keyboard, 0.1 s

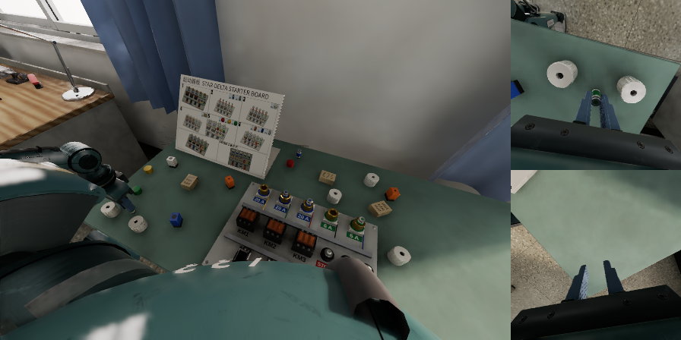R 521 374 -24, -1 100 0, 71 0 71, 29. L -399 506 319, 2 100 1, -91 2 41, 16. Base. Head 25 47. Camera 544, 0 73 68, 100 0 0

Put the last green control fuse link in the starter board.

L> r15 x16
